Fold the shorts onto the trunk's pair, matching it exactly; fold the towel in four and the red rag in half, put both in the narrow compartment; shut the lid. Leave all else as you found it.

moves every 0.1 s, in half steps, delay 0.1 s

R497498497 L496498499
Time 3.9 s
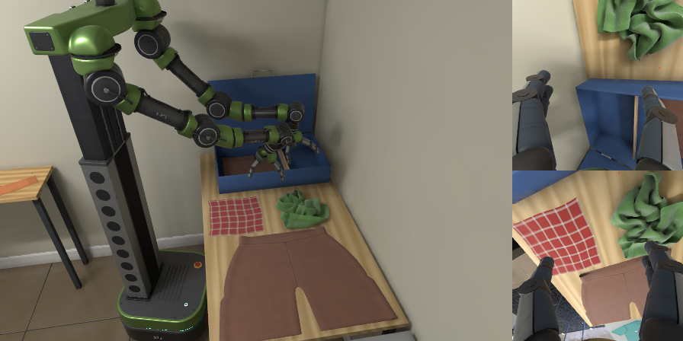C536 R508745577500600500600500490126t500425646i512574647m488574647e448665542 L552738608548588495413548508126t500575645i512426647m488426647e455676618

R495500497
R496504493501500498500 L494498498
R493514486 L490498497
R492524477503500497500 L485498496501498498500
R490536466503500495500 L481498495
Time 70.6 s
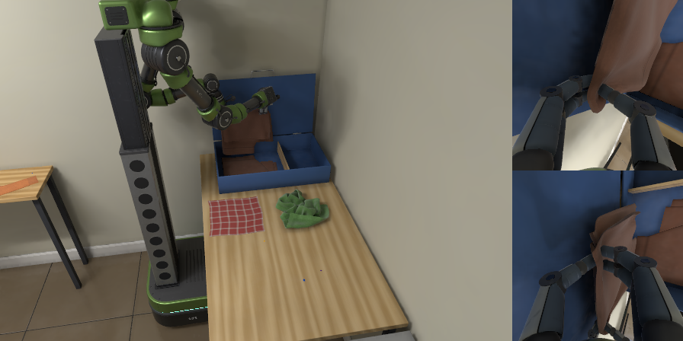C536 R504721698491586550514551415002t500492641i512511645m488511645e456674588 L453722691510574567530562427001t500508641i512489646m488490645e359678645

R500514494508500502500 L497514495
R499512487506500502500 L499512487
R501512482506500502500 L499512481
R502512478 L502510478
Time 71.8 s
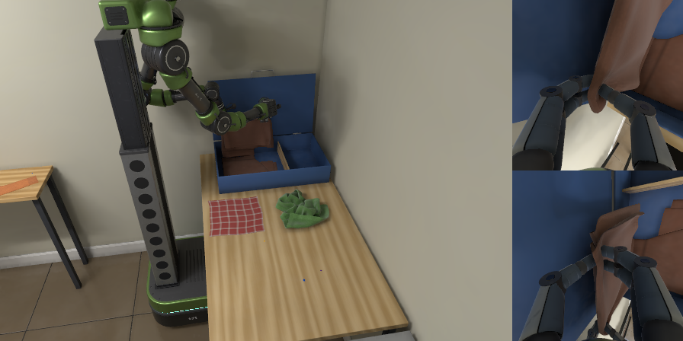C536 R505730691491582557514557419002t500492641i512511645m488511645e455677583 L454730684510574567530562427001t500508641i512489646m488490645e357678653

R503532472 L504532470496502501500
R503530472 L501530473495502503500
R502526476 L500528475
R501522480 L501522480
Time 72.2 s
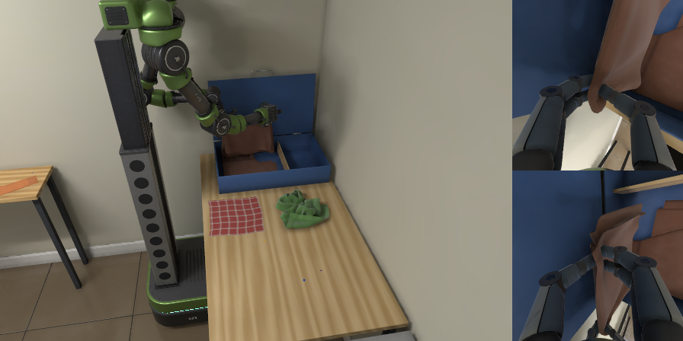C536 R506735687491582557514557419002t500492641i512511645m488511645e455678581 L455735680509575565528561426001t500508641i512489646m488490645e358679657

R500514485 L500514484498500501500
R501508490 L498508491
hold
R499500496 L499500498
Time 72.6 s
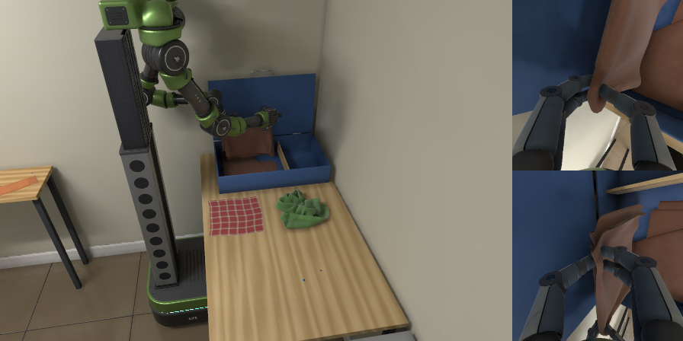C536 R506738685491582557514557419002t500492641i512511645m488511645e455679580 L455738678509576564528560425001t500508641i512489646m488490645e360679658

hold
hold
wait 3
R499500498 L497500497
R499504496 L497504495
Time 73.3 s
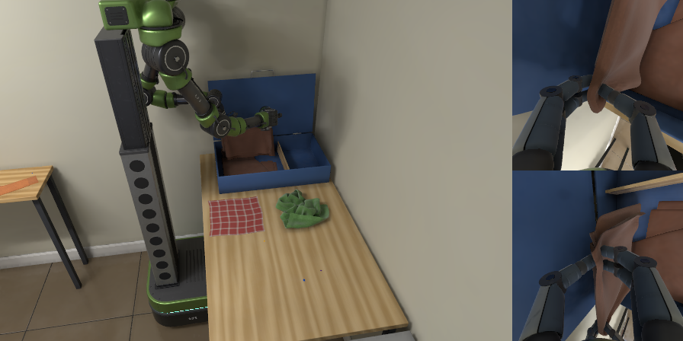C536 R506738685491582556514557419002t500492641i512511645m488511645e455679580 L455738678508577564527560425001t500508641i512489646m488490645e360679658

R500510494 L498512493
R500516492 L498518491499500502500
R500522492 L500524492
R501526490 L501526490498500501500
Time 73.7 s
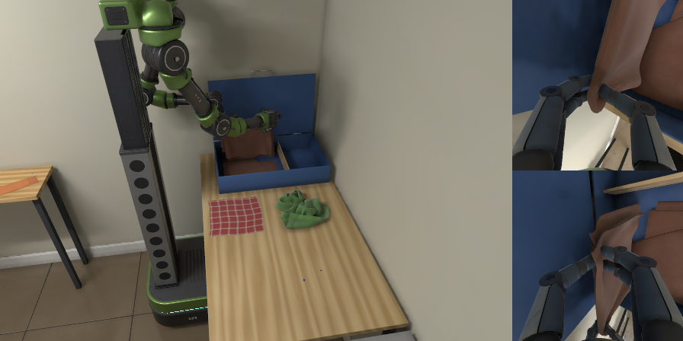C536 R506740684491582556514557419002t500492641i512511645m488511645e455679580 L455740677508577564527560425001t500508641i512489646m488490645e360679659

R499528487 L501528488498500501500
R500528485 L500528485495502503500
R500526484 L500526484
R500522484 L500522484495502503500
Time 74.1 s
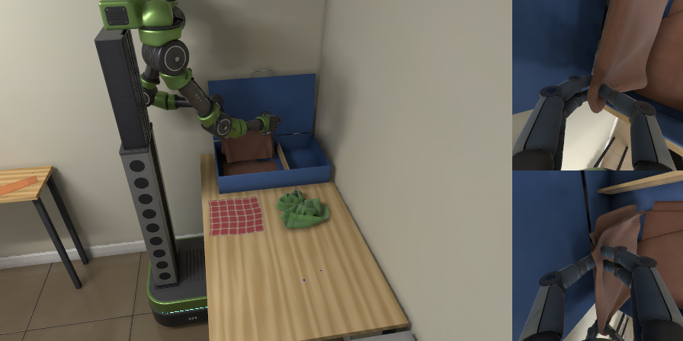C536 R506746682491582557514557419002t500492641i512511645m488511645e456678580 L456746675507578562526559423001t500508641i512489646m488490645e362680659

R501516480 L501516480495500503500
R502512476498500499500 L502512476493500502500
R504510470494500500500 L504508470493502504500
R505506464490500499500 L503506464491502504500
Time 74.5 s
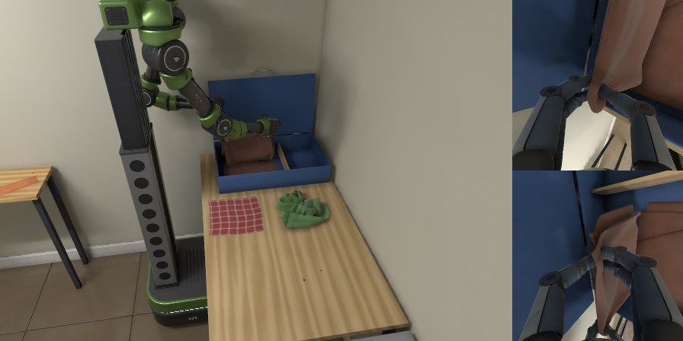C536 R507748679491582556514557419002t500492641i512511645m488511645e457678579 L456748672506580560525557422001t500508641i512489646m488490645e363681660

R504506460488500499500 L504506460488502505500
R505504456486500496500 L505506456488502505500
R505504458486500496500m500485493 L505506458488502505500
R504506460486500496500 L504506460488502505500
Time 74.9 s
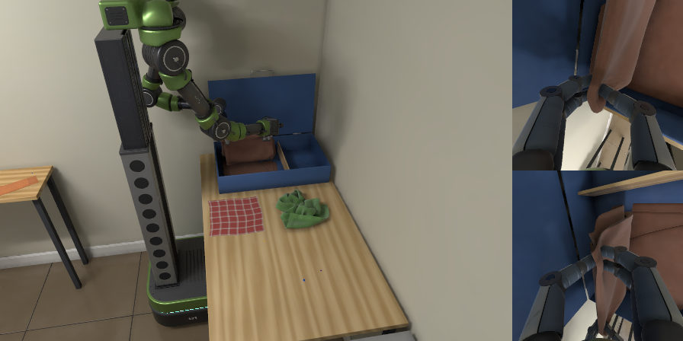C536 R508749673491586551514551415002t500492641i512511645m488511645e455680577 L457749666505583555522553418001t500508641i512489646m488490645e365682662

R505508464488500497500 L505508464489500503500
R504510468490500497500 L505510466489500503500
R504512468490500499500 L504512470489500503500
R504514470488500499500 L504514470489502503500
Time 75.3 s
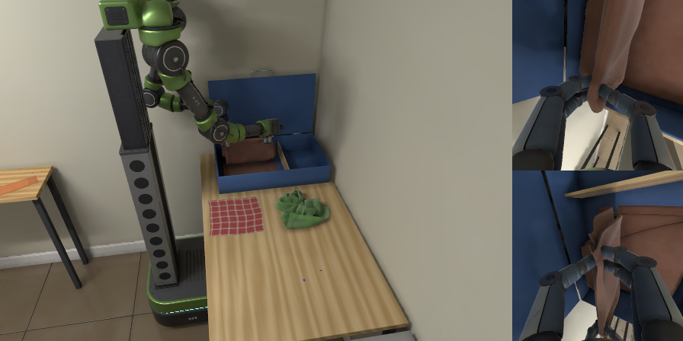C536 R509751668493589545515546412002t500492641i512511645m488511645e454681574 L458751661503587550521548415001t500508641i512489646m488490645e368683663

R504514470488500499500 L504516470489502503500
R503516472488500497500 L504518470489502503500
R503516474490500497500 L503518472489500503500
R502516476490500497500 L502516476489500503500
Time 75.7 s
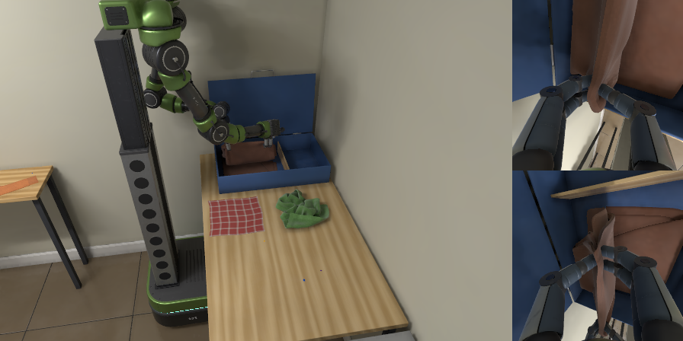C536 R510754663493592539515540410002t500492641i512511645m488511645e453682573 L459754656502589545519544412001t500508641i512489646m488490645e371684663

R502514478492500498500 L502514478489500503500
R501512480492500498500 L501512482491502502500
R500510484 L500508485493502502500
R501506488496500499500 L499506489496500501500
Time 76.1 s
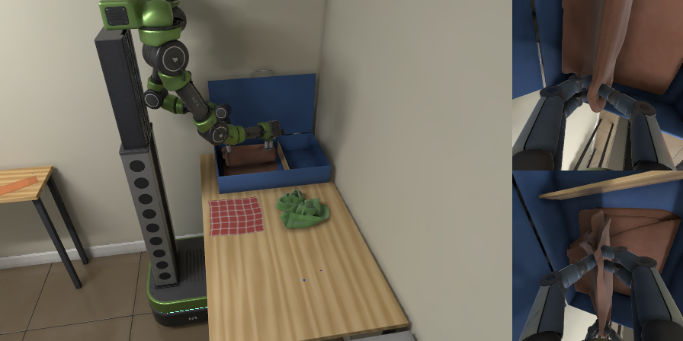C536 R510756660494593535516536408002t500492641i512511645m488511645e453682572 L460756653500592540518539410001t500508641i512489646m488490645e372685663

hold
R499500496 L499502496
hold
hold
hold
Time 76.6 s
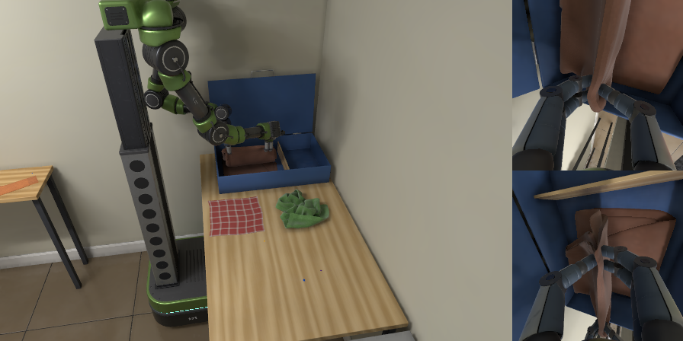C536 R510757659494594534516534407002t500492641i512511645m488511645e453682572 L460757652500592538518538409001t500508641i512489646m488490645e373685662

hold
R499500496498500499500 L499500496498500499500
R500500492 L500500492496500501500
R501504488494500498500 L500504485494500500500
R501506482492500498500 L501506482491500502500
R502508476488500499500 L502510476489502503500
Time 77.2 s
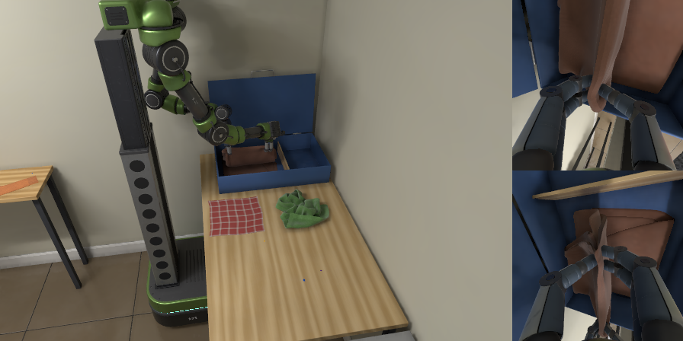C536 R511758658495595532516533407002t500492641i512511645m488511645e453682572 L460758651500593536518536408001t500508641i512489646m488490645e373685662

R504510470486500498500 L503510472485502502500
R505512466484500498500 L504512468482502504500
R503514464485500496500 L505514466482500504500
R503514464485500496500 L505514464482500504500
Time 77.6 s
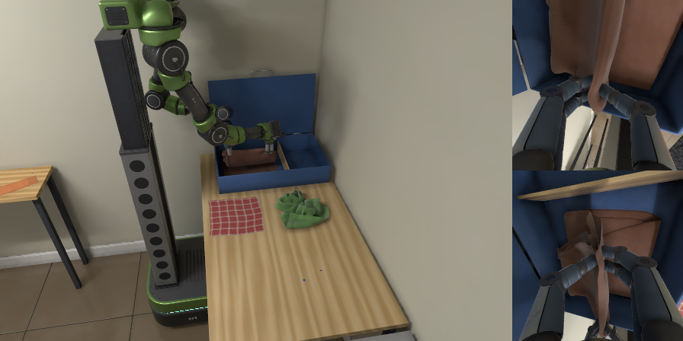C536 R511759654495596526516526405002t500492641i512512645m488511645e453682572 L461759647499595530517530406001t500508642i512489646m488490645e375686662

R503514466485500496500 L503514464483500502500
R504512468484500498500 L503514466485500500500
R504512470486500498500 L502512469485500500500
R503510472488500499500 L503512472488500499500
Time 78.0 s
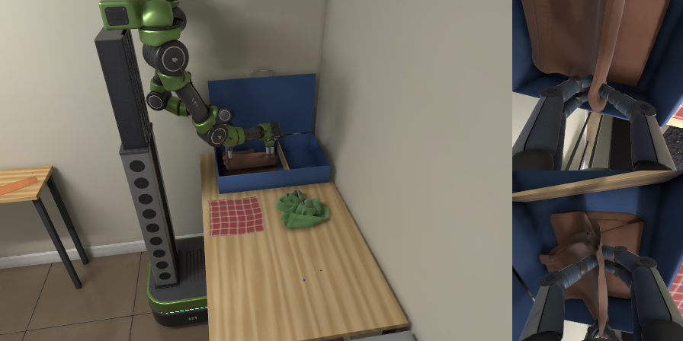C536 R512762649497598518516518403002t500493641i512512645m488511645e452683571 L462762641497598521516522404001t500508642i512489646m488490645e377686661

R503510474490500497500t500516492 L503510474488500499500
R503510474492500498500 L503510474490500499500
R503510474492500498500m500484493 L503510474490500499500
R503510474492500498500 L503512474490500497500
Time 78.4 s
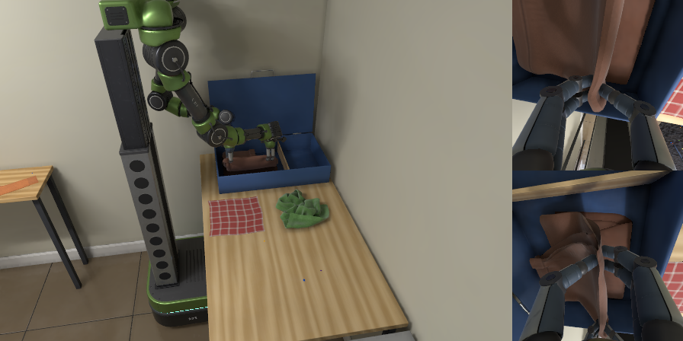C536 R513764644498599512517512402002t500493641i512512645m488512645e452683570 L462764637498599515516515403001t500508642i512489646m488490645e378687661

R503510474492500498500i500483492 L501512473490500497500
R503510474492500498500 L500512475490500497500
R503510474492500498500 L500510475490500499500
R502510476492500498500 L502510476490500499500
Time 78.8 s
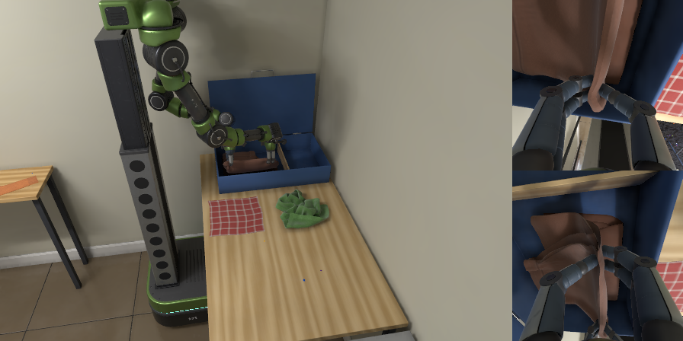C536 R513766640499600508517508402002t500493641i512512645m488512645e452683569 L463766633498599510517510402001t500508642i512489646m488490645e379687662

R502510476492500498500 L502510476490500497500
R502510478 L502510476492500498500
R502510478494500498500 L502510478492500498500
R501508480 L501508480
